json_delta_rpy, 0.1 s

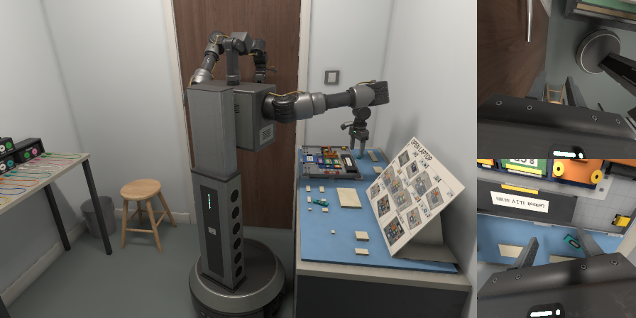R 506 -458 877, 0 0 -100, 66 75 0, 75. L 537 160 1124, 0 1 -100, -93 -37 -1, 38. Base. Camera -1061 -849 1509, 73 55 -40, 59 -81 -4

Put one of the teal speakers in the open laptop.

{"right": {"position": {"x": 9.9, "y": -1.4, "z": 0.4}, "rotation": {"roll": -0.3, "pitch": 0.5, "yaw": -8.4}}}
